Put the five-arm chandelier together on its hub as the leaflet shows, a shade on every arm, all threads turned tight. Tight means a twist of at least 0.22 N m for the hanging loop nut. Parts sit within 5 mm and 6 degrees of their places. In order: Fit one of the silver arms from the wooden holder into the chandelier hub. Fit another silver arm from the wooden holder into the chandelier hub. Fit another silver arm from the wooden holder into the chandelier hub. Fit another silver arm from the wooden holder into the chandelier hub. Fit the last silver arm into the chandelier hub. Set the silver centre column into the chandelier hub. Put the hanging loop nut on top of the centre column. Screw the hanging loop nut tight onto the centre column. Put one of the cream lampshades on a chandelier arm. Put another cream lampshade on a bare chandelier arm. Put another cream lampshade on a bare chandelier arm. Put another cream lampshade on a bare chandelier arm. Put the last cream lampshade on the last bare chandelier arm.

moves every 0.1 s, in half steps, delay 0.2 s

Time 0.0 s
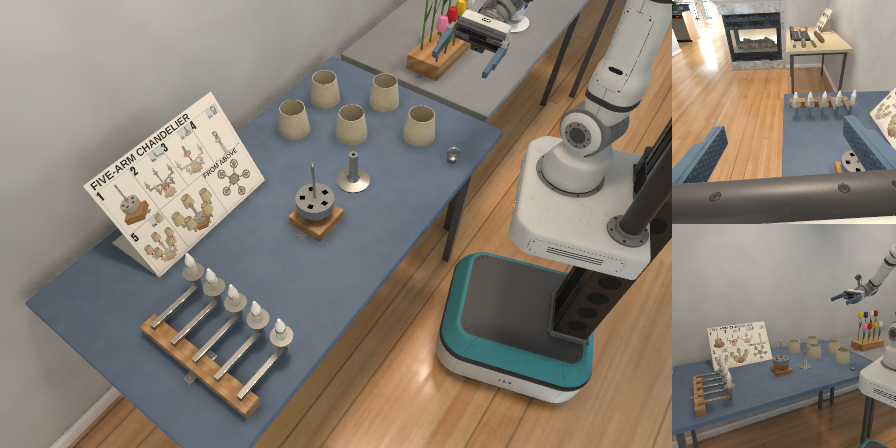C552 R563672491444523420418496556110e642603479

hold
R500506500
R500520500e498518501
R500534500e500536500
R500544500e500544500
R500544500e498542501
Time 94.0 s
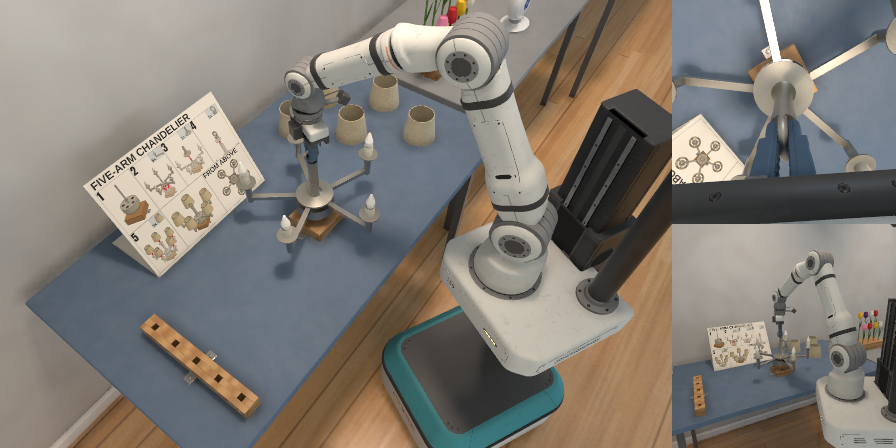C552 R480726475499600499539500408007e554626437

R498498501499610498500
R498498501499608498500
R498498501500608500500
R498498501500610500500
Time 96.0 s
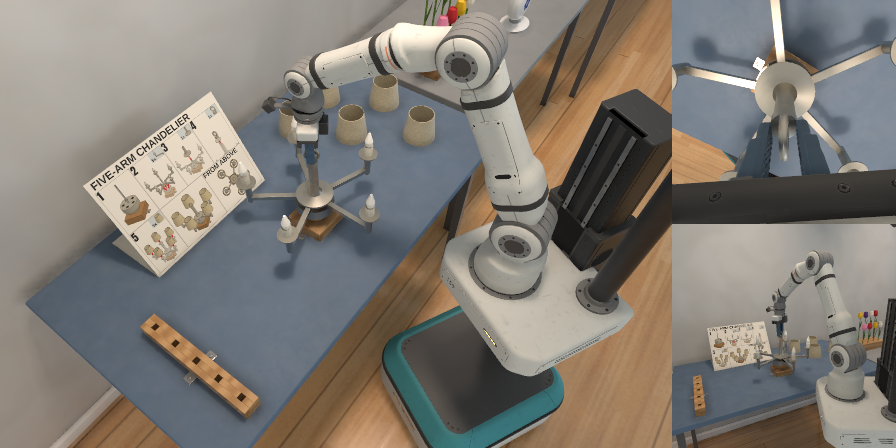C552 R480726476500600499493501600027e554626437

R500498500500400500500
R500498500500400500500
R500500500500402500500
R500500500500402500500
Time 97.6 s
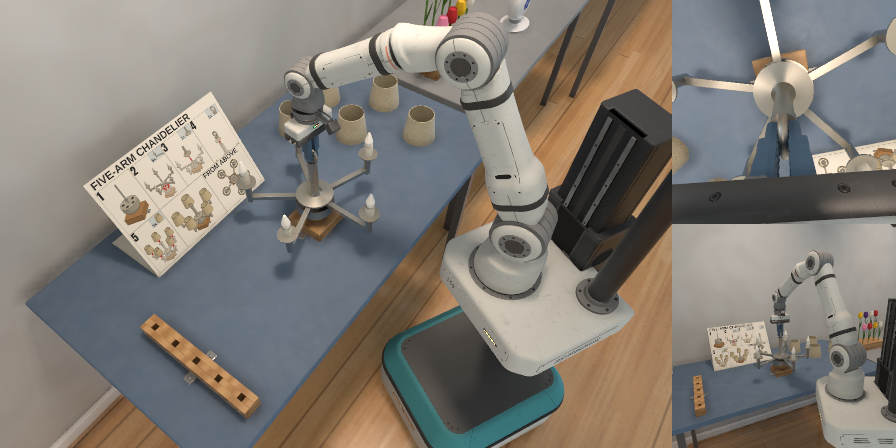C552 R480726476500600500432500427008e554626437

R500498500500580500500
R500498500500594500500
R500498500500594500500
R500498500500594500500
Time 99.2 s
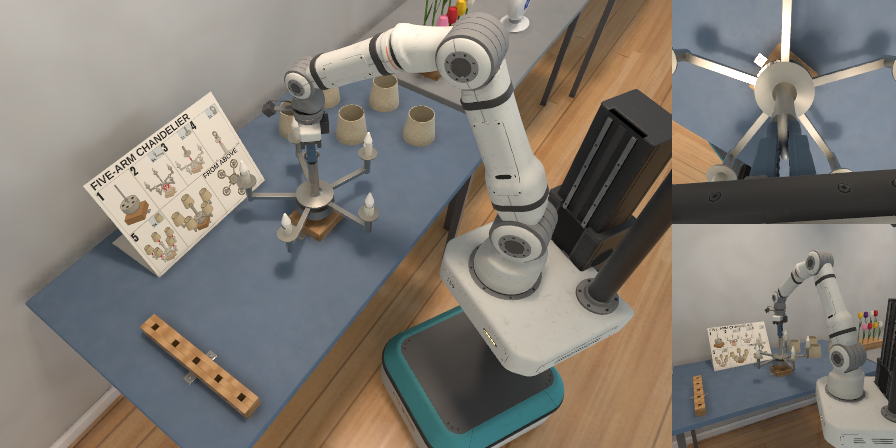C552 R480727475500600500495500600007e554626437

R498498501500522500500
R498498501499514498500
hold
hold
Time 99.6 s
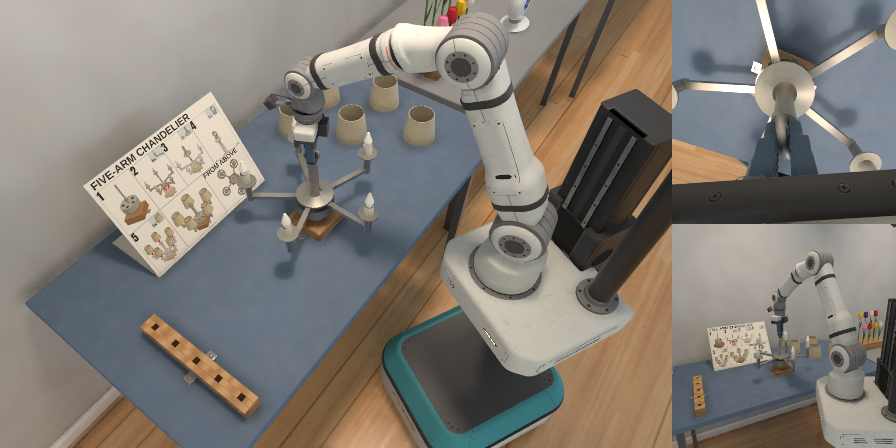C552 R480727475500600500518500598010e554626437

R498498501500502500540
R498498501500502500540
R500498500500502500540
R502500499500502500540
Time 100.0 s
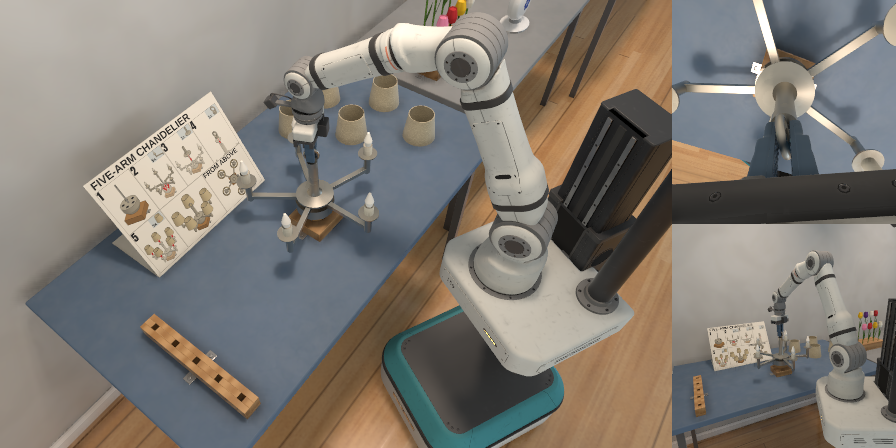C552 R480726475500600500520500598010e553626437

hold
R500500500
hold
hold
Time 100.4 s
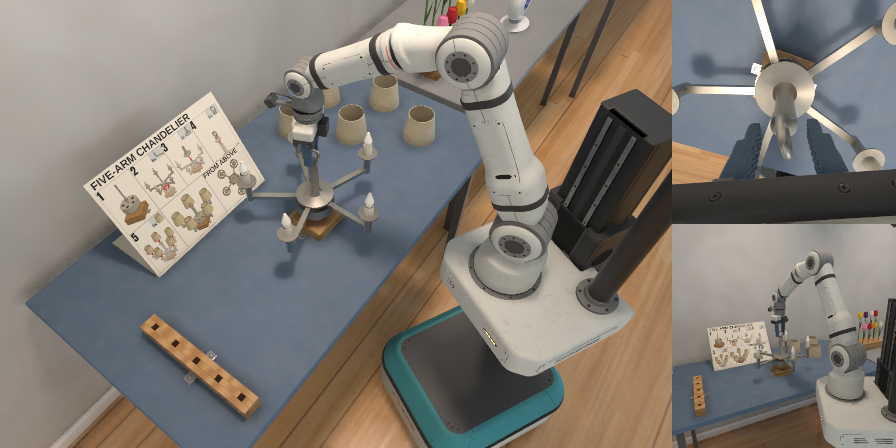C552 R480726475500600500521500598046e554626437

R500496500
R500472500
R501448504500500500540
R500440524501506507540
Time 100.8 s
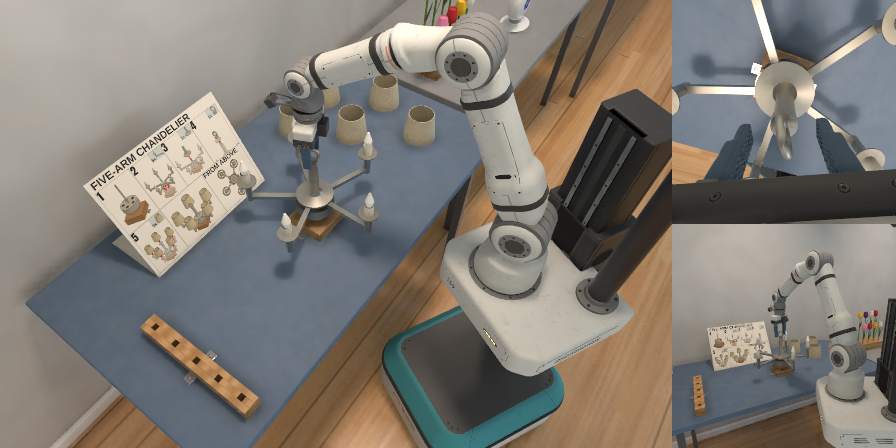C552 R480726475500600500521500598059e554626437

R499450548503510513540
R503480577506512516540
R505512595506514516537
R502532604505512515500
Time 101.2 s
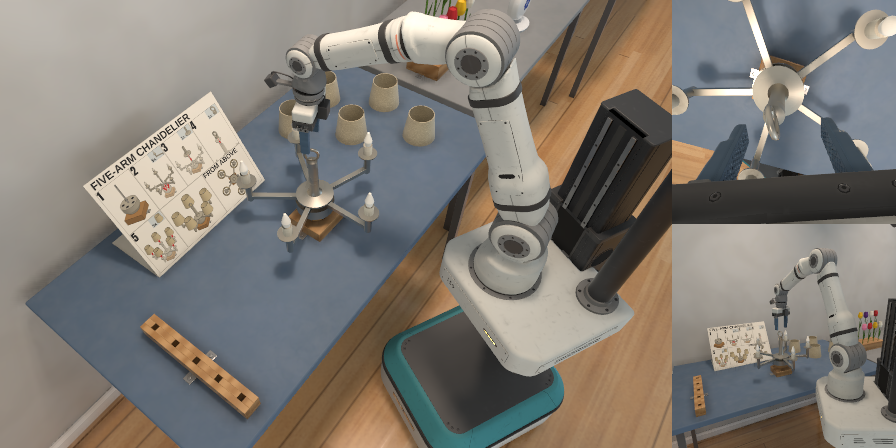C552 R480715481495600501525501597073e558624436

R502536604505512515500
R505536601506512516500
R506536603507512515500
R506536603507512515500
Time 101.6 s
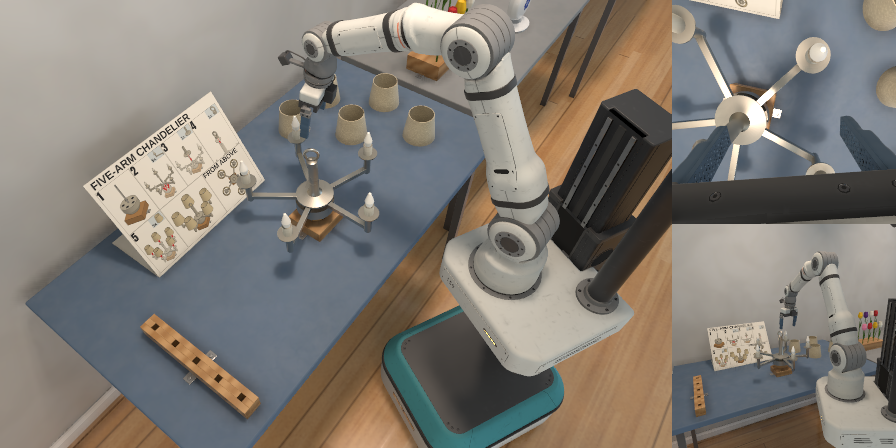C552 R480720502484599505534501594109e557627445

R504536602507512515500
R504536602509512513500
R504536602509512513500
R506536603509512513500
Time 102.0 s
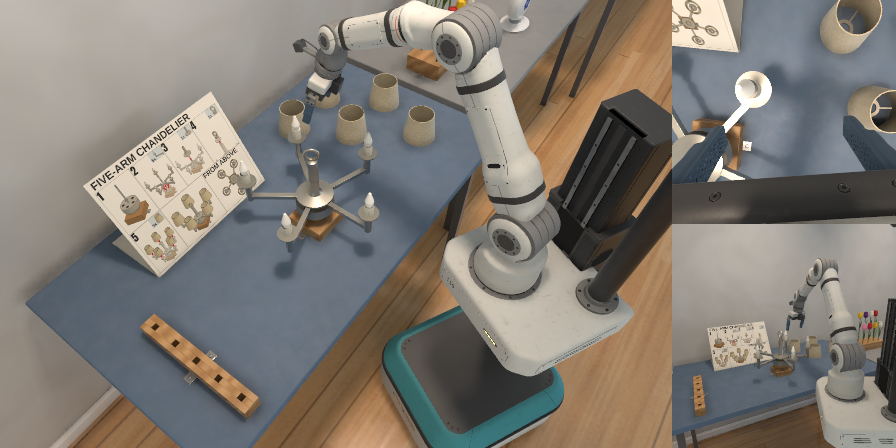C552 R481727525473596511542501591110e555633457

R506534603509512513500
R505534604509512513500
R504536602510512515500
R505536601510512515500
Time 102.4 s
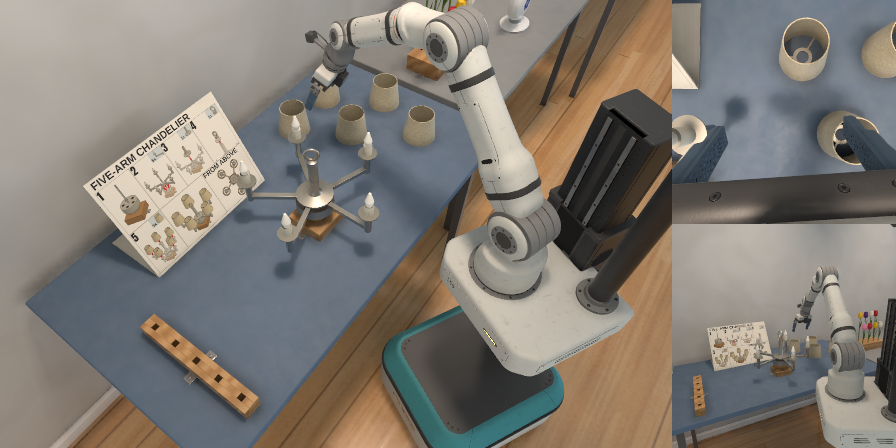C552 R482735548466592519550501586110e553642469

R506534603510512512500
R505534604510512512500
R505536604510512512500
R505534604510512512500
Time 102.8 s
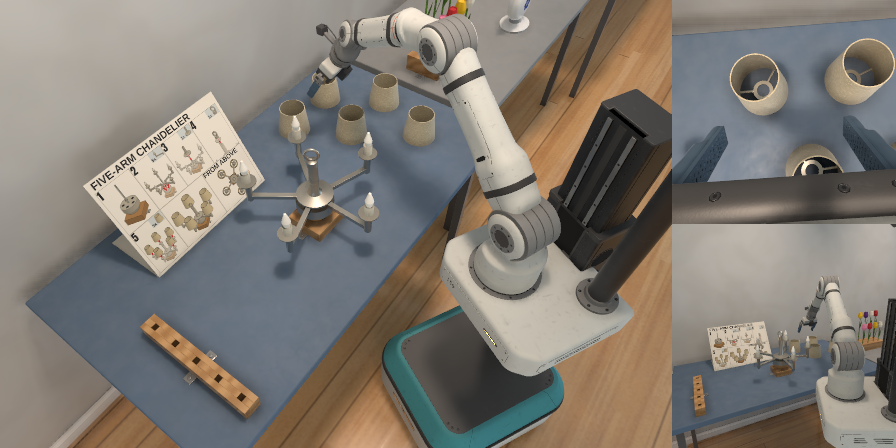C552 R483743570459586529558500581110e553653482

R504536602512512514500
R504544597512512514500
R505550585513512512500
R503550558511512509500
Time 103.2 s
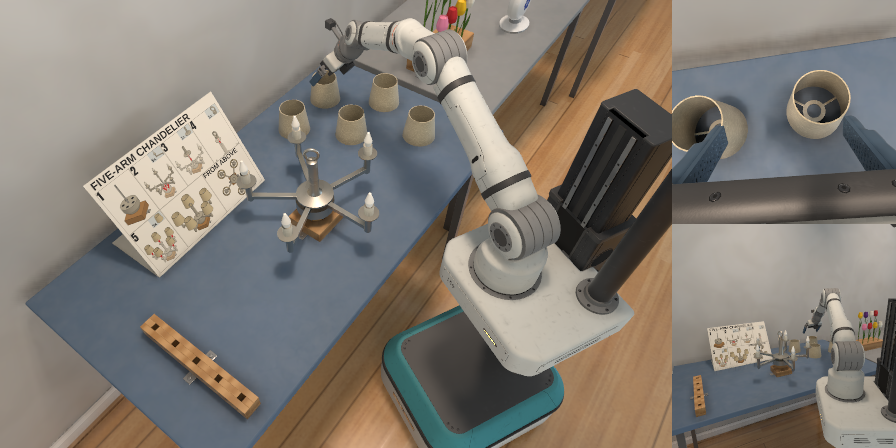C552 R484751593454580539565501576110e553670494

R498544531508508506500
R496526511505504503500
R498508504503502503500
hold
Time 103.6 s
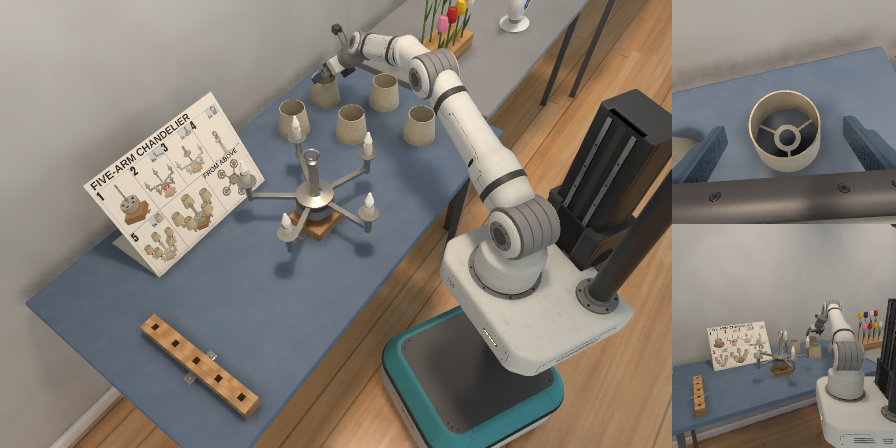C552 R485761607452574548571500571110e552685501

hold
R499500498
hold
R493512504
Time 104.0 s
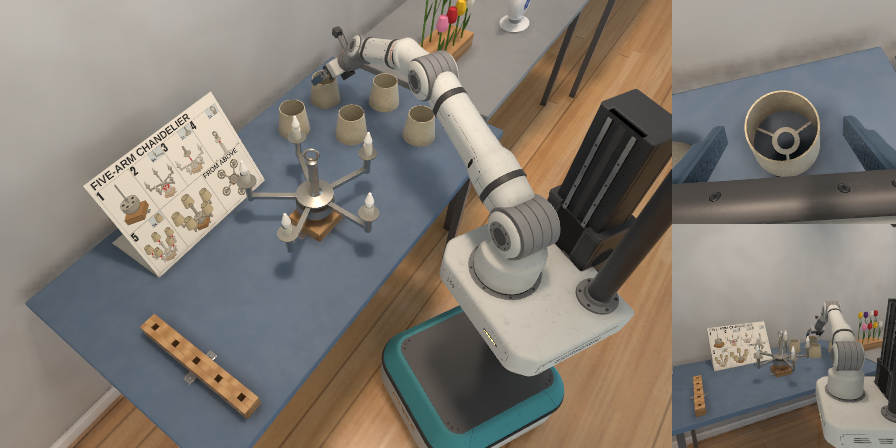C552 R485763607452572549571500570110e552686501

R484534512
R476548518
R477548520
R483534514
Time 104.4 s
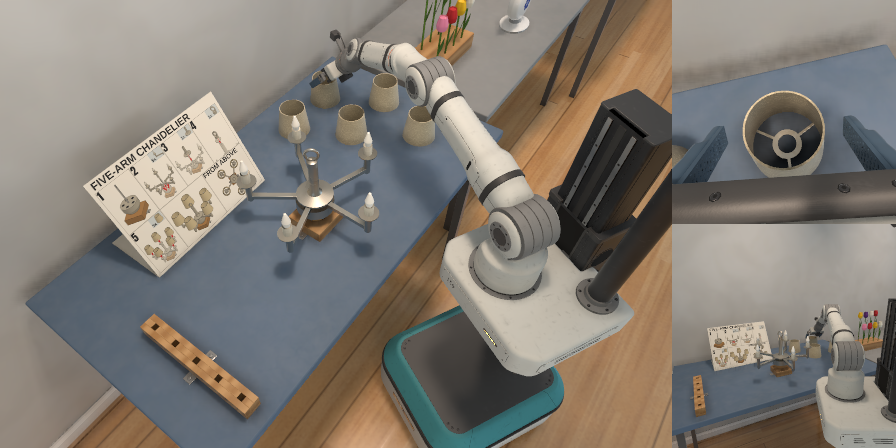C552 R483767609452572549571500570110e551690502

R492516507
hold
hold
R500498500500498500473
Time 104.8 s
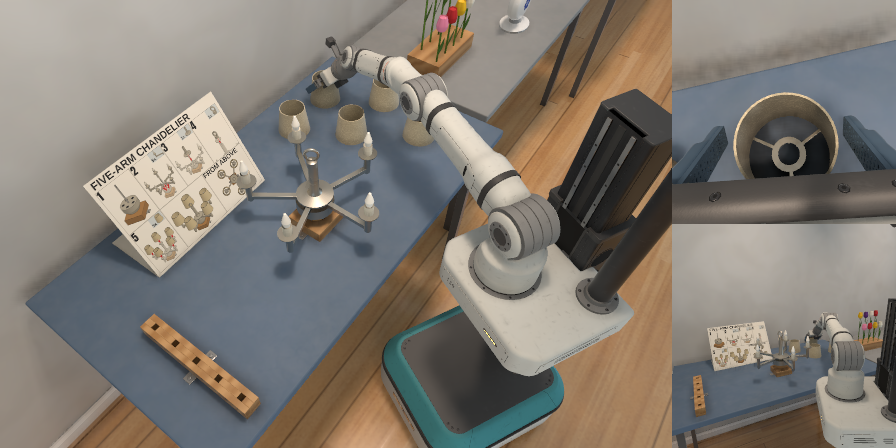C552 R480773611452572549571500570110e549703504

hold
R500500500
hold
hold
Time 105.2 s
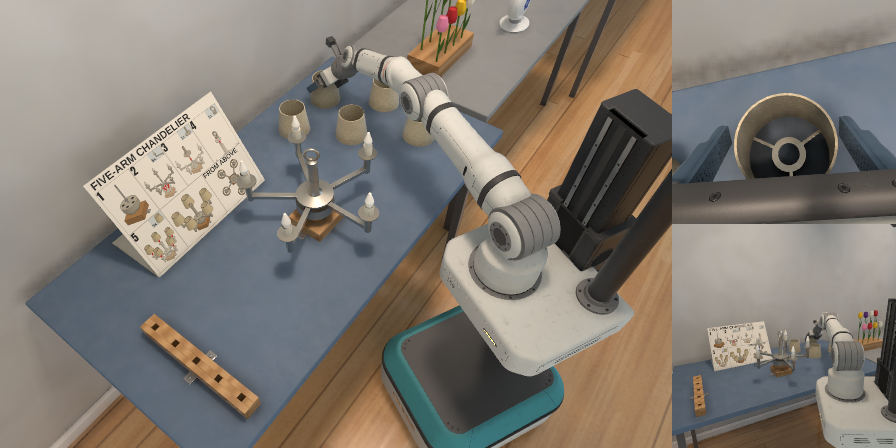C552 R480773611451572549571500571097e550703504

R500500500500500500493
R500486500
R499462498500498500500
R494434490500492500500
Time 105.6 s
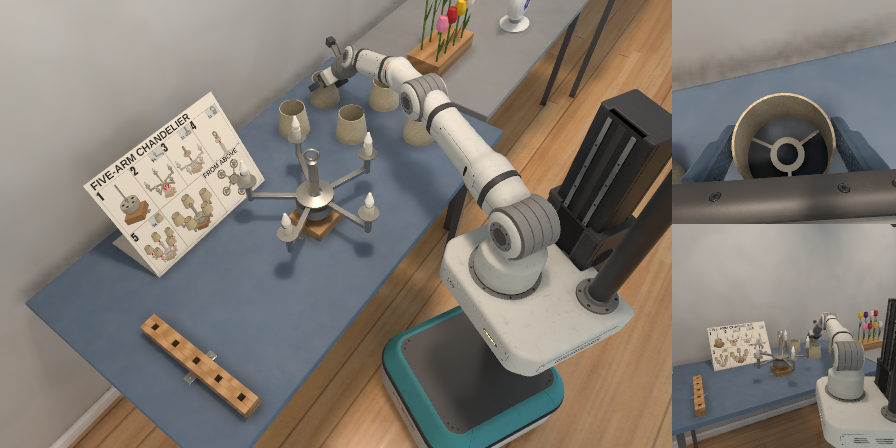C552 R480773611451572549571500571086e549703504

R486416478500486500500
R474410464500482500500
R463416448500480500500
R454428437500480500500
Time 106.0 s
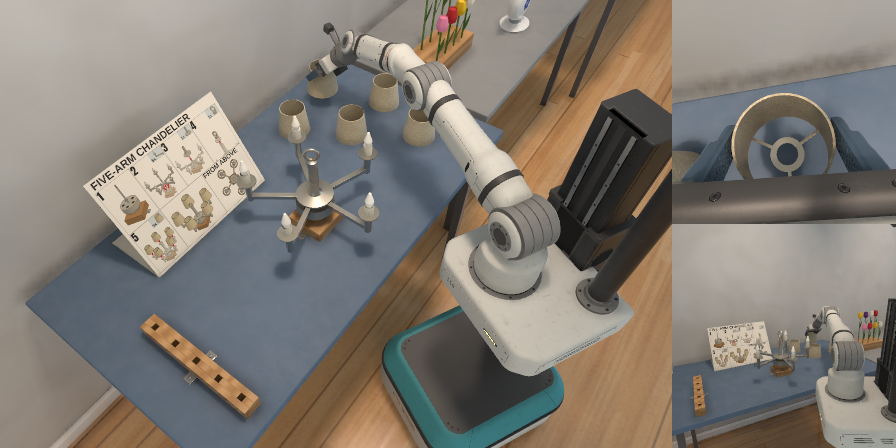C552 R477758608448572545565500576086e550694503

R449438428500482500500
R444448422500482500500
R442454418500482500500
R441462416500482500500
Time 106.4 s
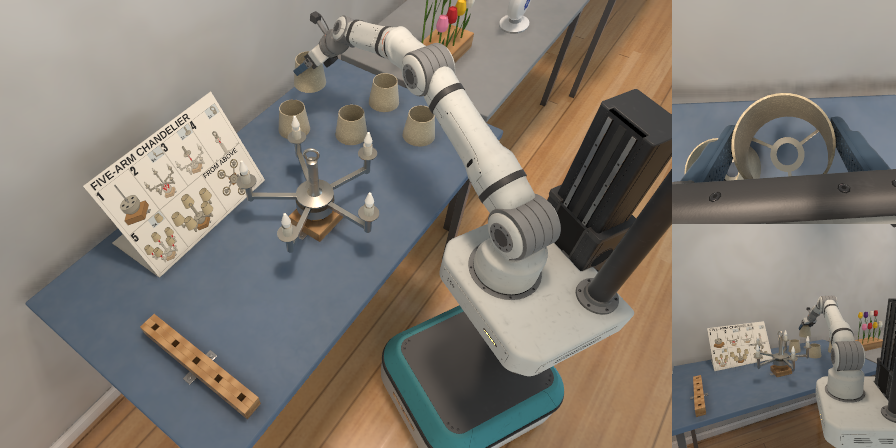C552 R467743594442572538554500584086e548678496

R440466415500484500500
R441468413497484500500
R444468411497484500500
R450466408500484500500
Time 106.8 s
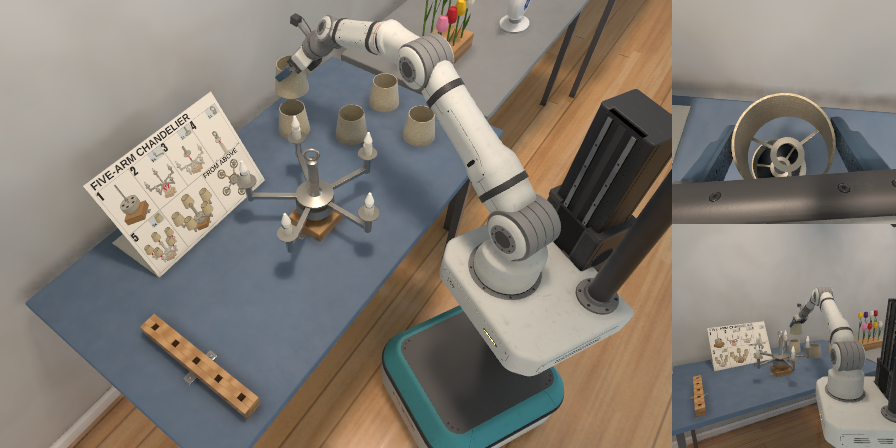C552 R455735575437572530543499590086e544666487

R453466406500482500500
R458466405500482500500
R463468405500484500500
R469466400500484500500
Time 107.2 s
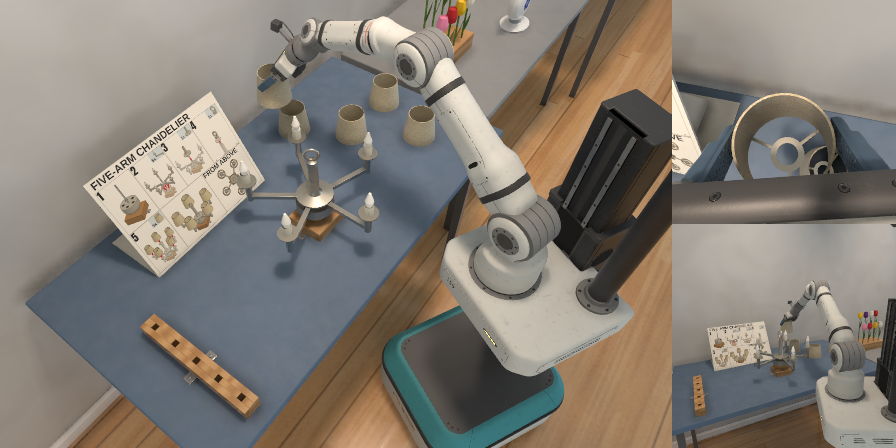C552 R444728554434572522531500595086e541657477

R472466397500482500500
R478468398497482500500
R484468398497484500500
R488466397500484500500
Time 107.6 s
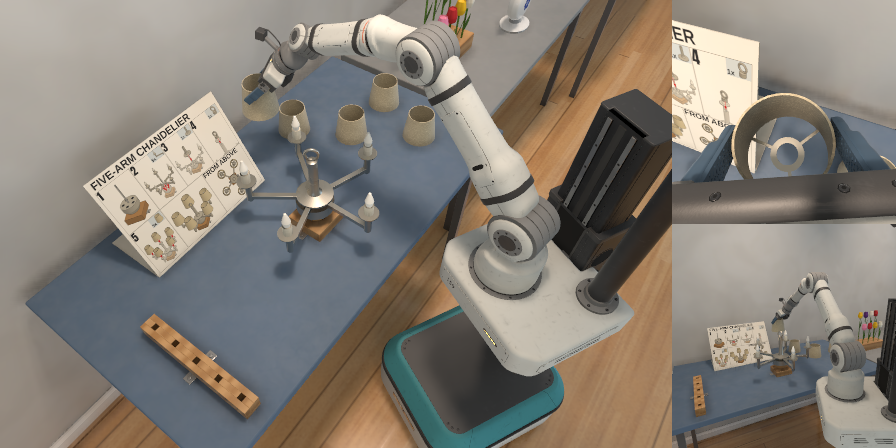C552 R438721532432572514519499598086e541647466

R490466396500484500500
R492468396500482500500
R495470396500482500500
R494474395499482498500
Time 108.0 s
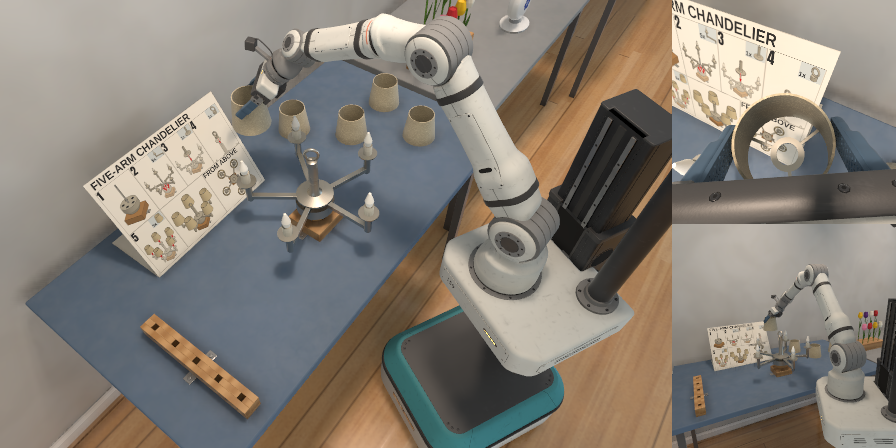C552 R435713509431572505507500600086e544638455

R493478393499482498500
R495490399500482500500
R497506408498480501500
R496522434498484501500
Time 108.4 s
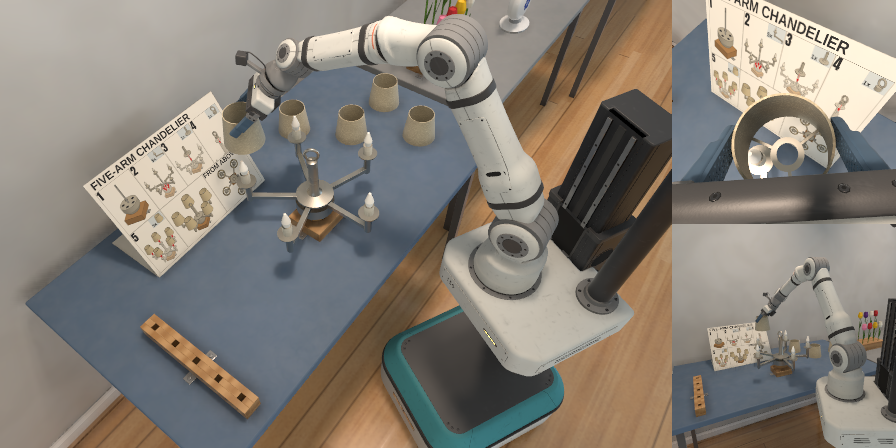C552 R434708486431572496494499600086e548631445

R497538471
R499534493499498498500
R501516502
R501502502
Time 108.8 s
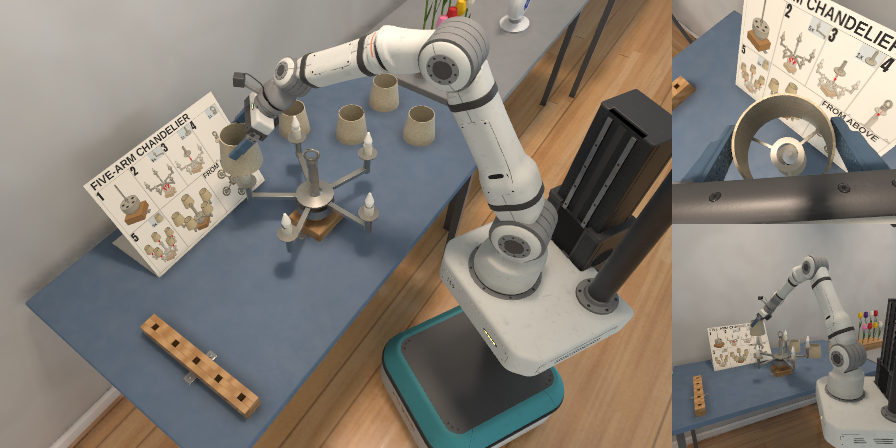C552 R434714475431572489485500599086e548630441

hold
hold
R497512503
R495526504502500499500
R497534503
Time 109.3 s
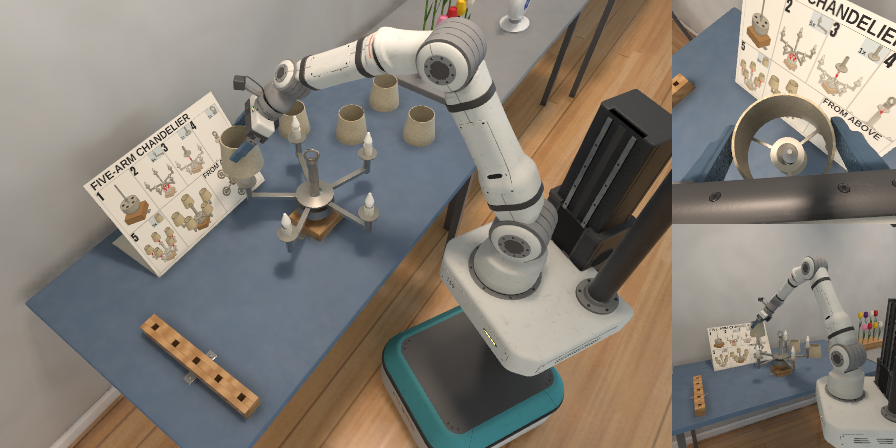C552 R434715475432572489485500599086e547631441

R500534500
R501528502
R501526502
R500522500
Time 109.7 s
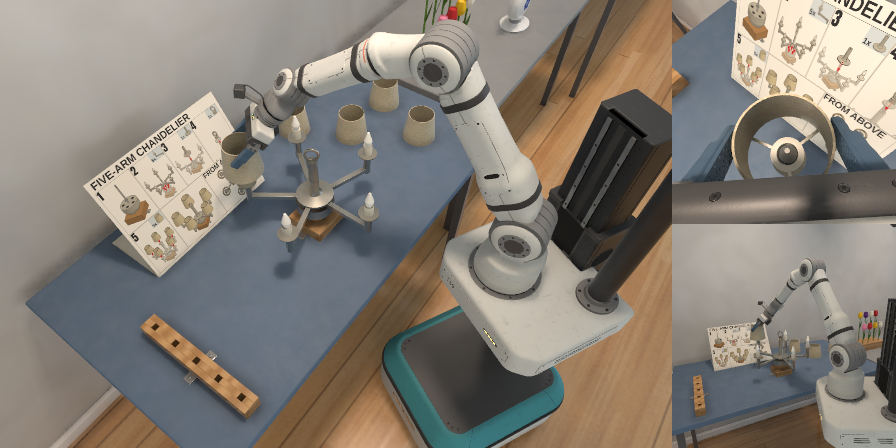C552 R433722475432573490485500599086e544633443

R500518500
R500510500
hold
hold
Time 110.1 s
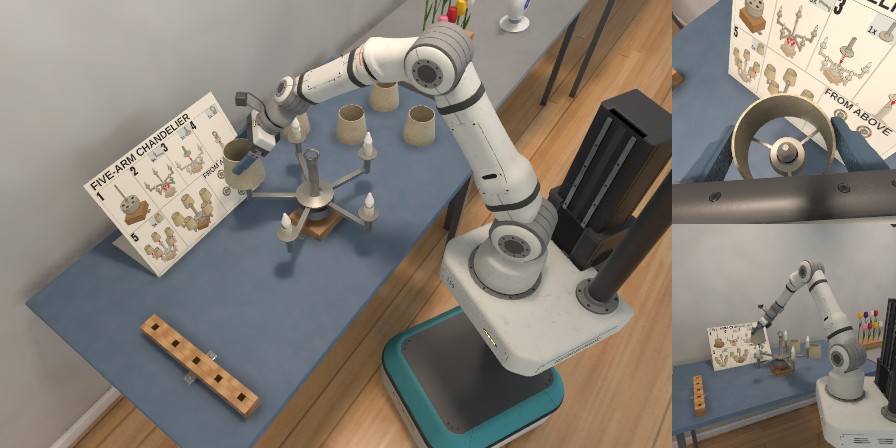C552 R433727475432573490485500599086e542634444

R500510500
R500520500
R500524500
R500522500500500500524
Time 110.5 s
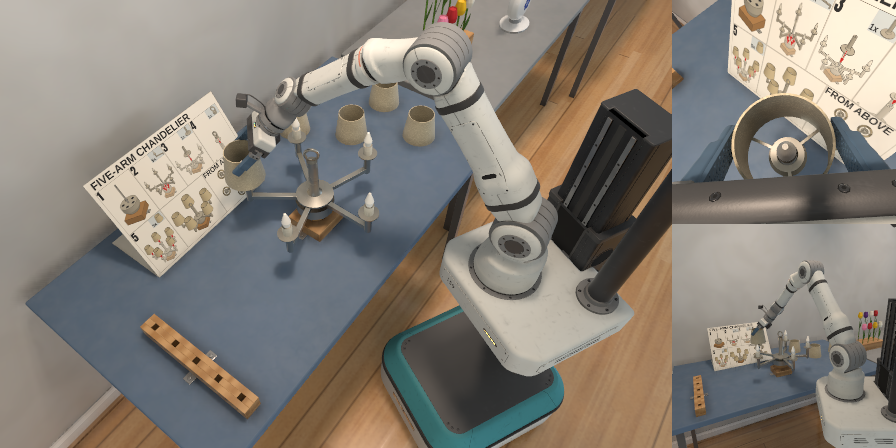C552 R433728475432573490485500599086e541635444

R500512500
hold
hold
hold
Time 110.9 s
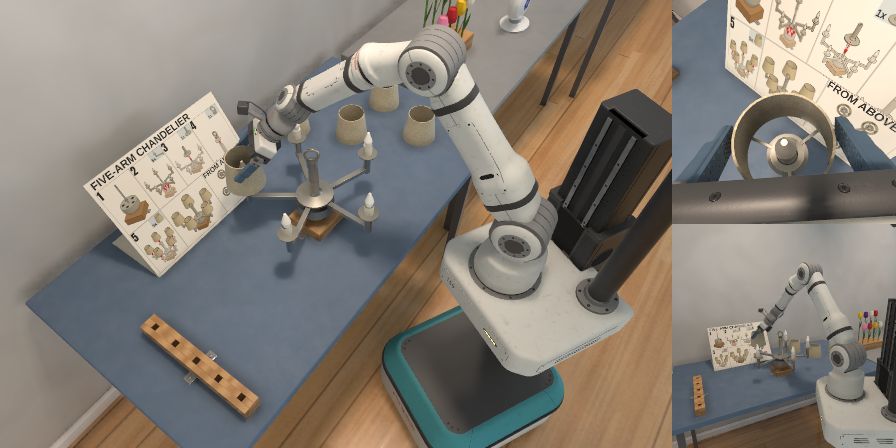C552 R433733475432573490485500599098e540636445

hold
R501496502
R501472502500502500500
R500444503500506500500
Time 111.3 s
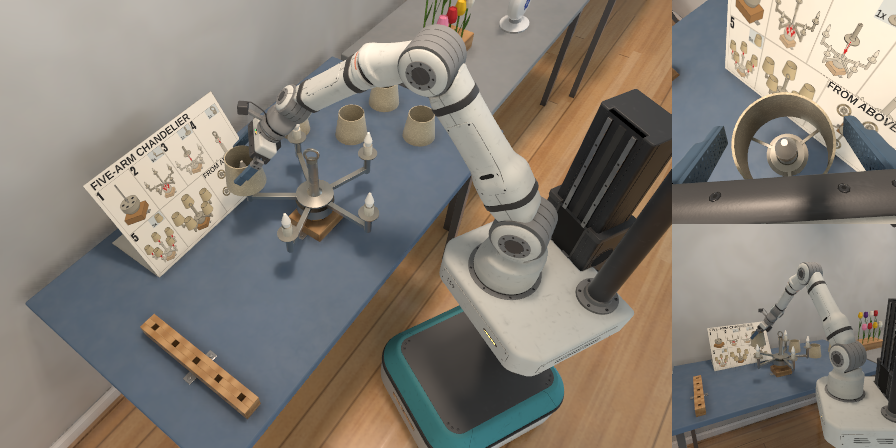C552 R433732475432573490485500599110e540636445

R505420515500510500500
R510418533500512500500
R519450562502514499500
R526490588502514499500
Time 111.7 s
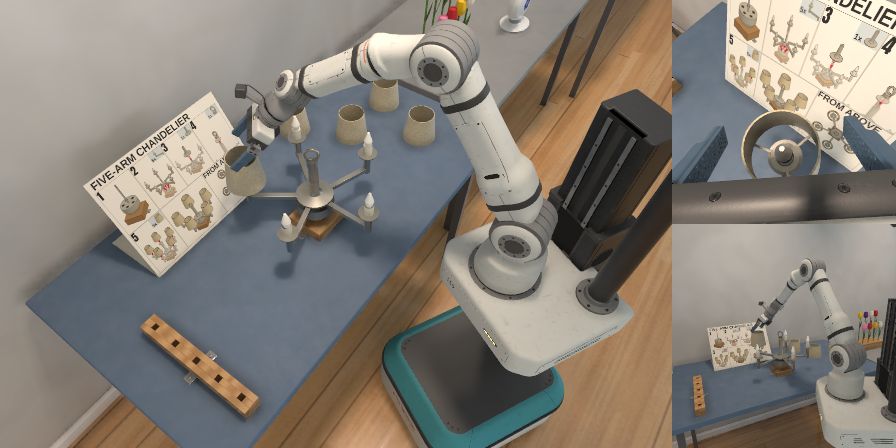C552 R434719478432573493490500600110e544633443

R528520600500514500500
R529534599500512500500
R530538596500510500500
R530538596499510498500
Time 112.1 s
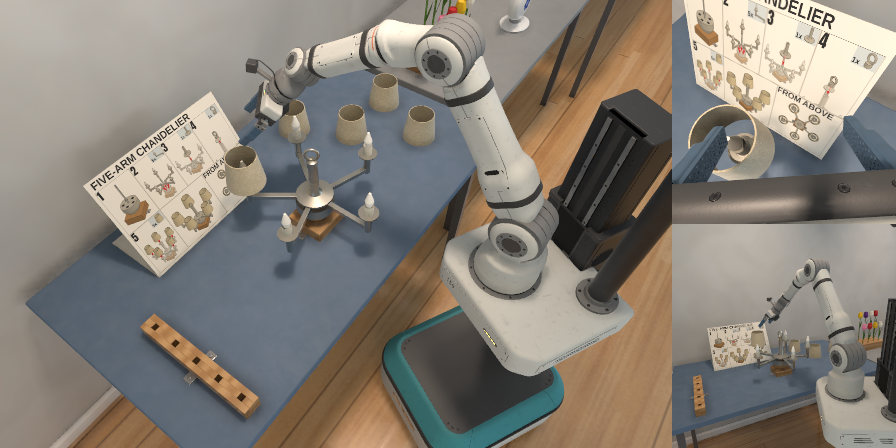C552 R439718497432573501500500600110e547633447

R530538596499512498500
R530536596502512499500
R530536596502512499500
R530538596500510500500
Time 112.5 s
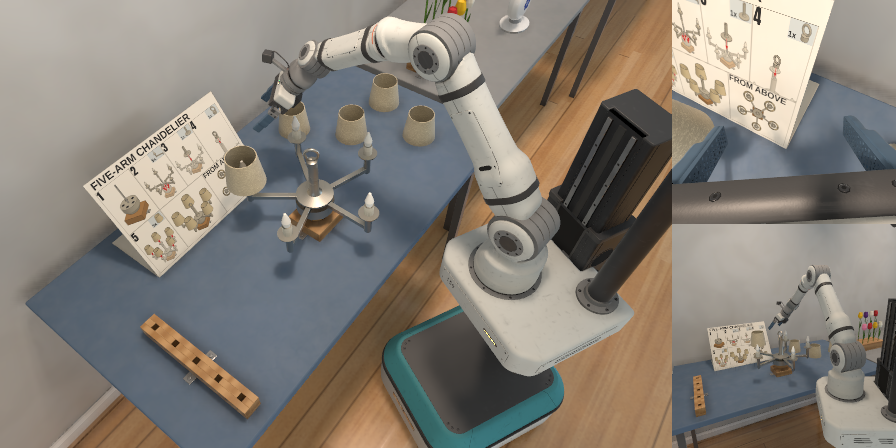C552 R445726518433574505508500600110e546639458

R530538596500510500500
R528538597502512499500
R528536597502512499500
R530538596500510500500
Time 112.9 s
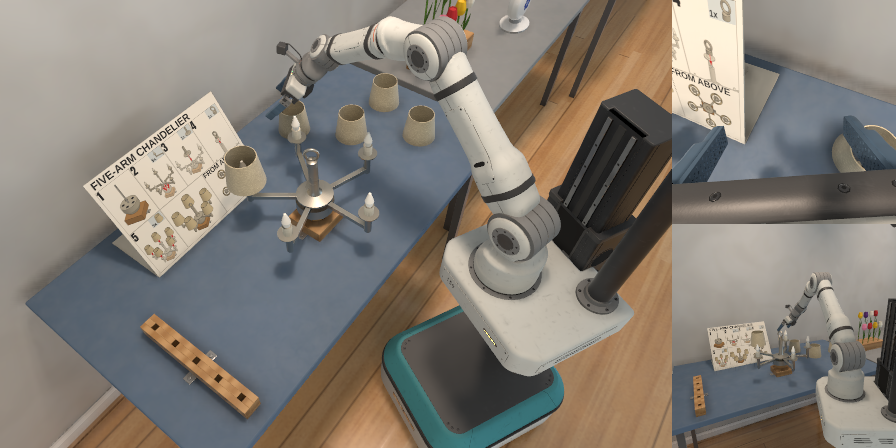C552 R451735539434574511516500599110e545647470

R530544593500512500500
R527552587500512500500
R522566571500512500500
R516578552502512499500
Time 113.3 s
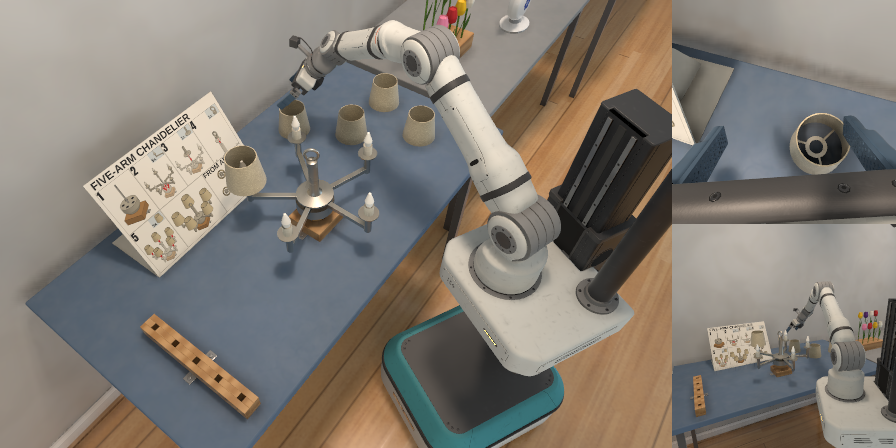C552 R457744560435574516524500597110e545658482

R508572530502510499500
R503554513501508502500
R503528503
hold
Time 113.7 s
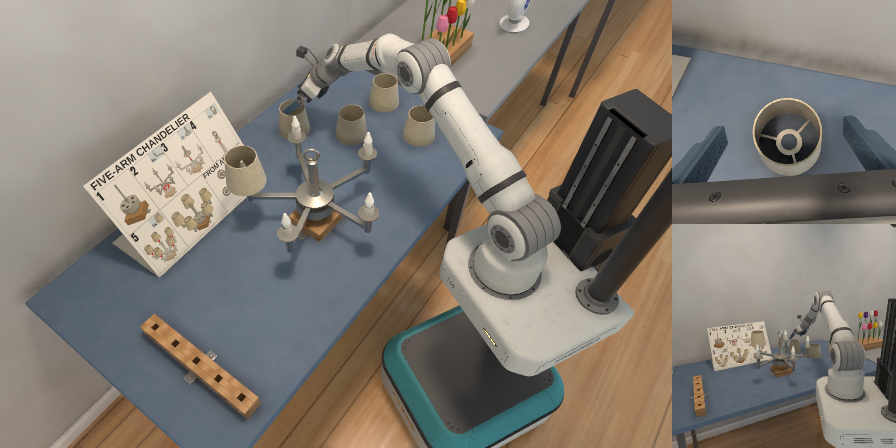C552 R460759570437575521532500595110e544671490

hold
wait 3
R497498500
hold
hold
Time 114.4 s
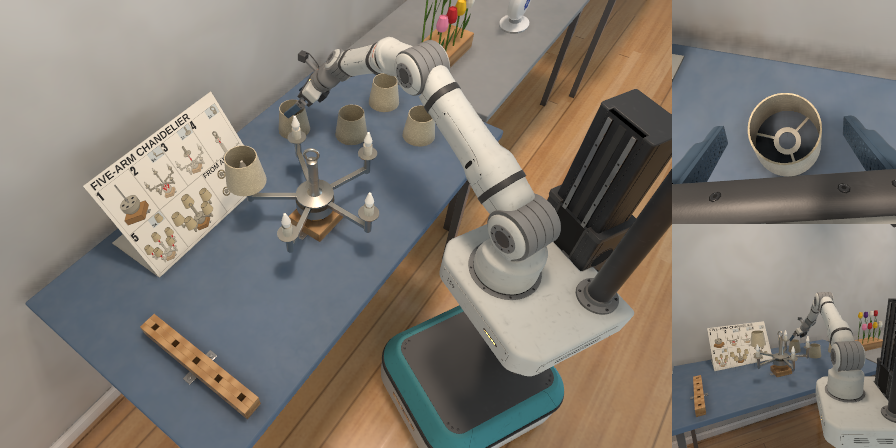C552 R460762570437574522533500594110e544673490

hold
R490526503499500498500
R480550507
R475560508
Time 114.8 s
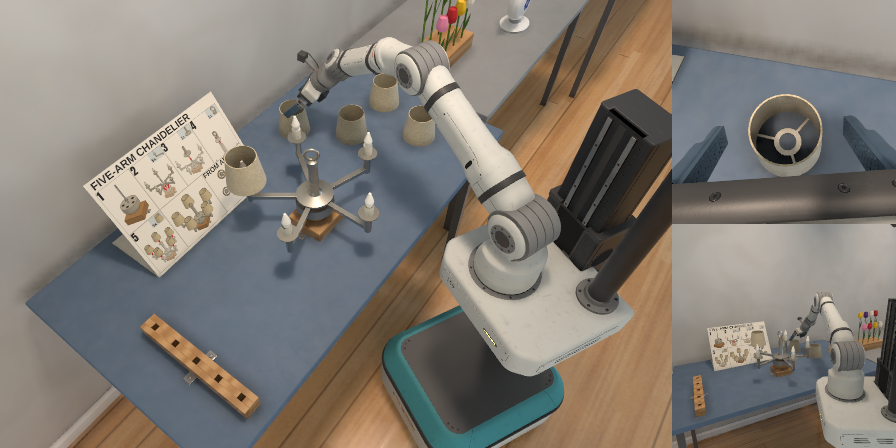C552 R460762570437574522533500594110e544673490

R480548507
R488528505
hold
hold
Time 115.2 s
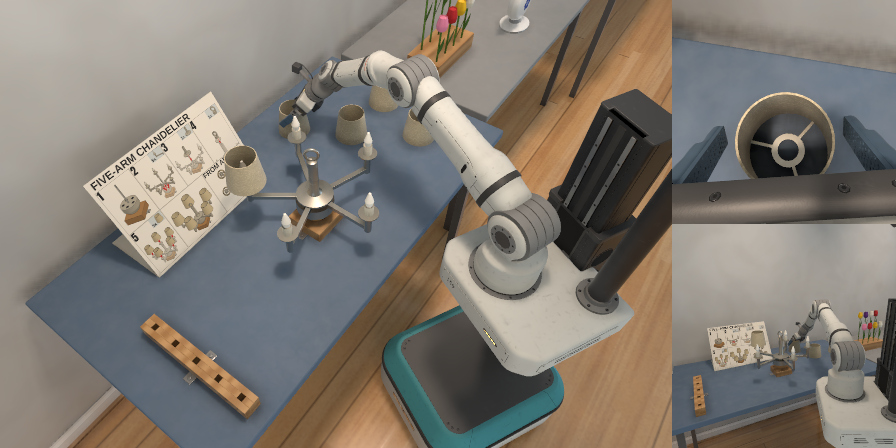C552 R455773572437575521533500594110e540683493

R502498499502500499473
hold
hold
hold
